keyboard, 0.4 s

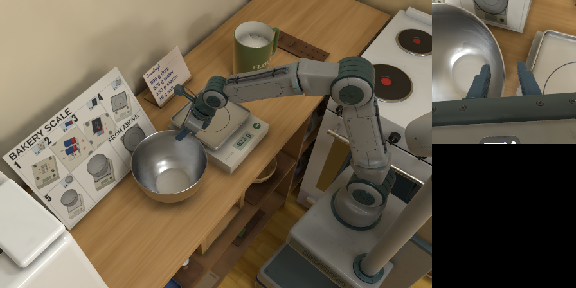R -106 1045 788, -49 87 6, 27 8 96, 40. Camera 1182, 0 82 58, 100 0 0

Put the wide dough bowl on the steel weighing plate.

> a4 f17
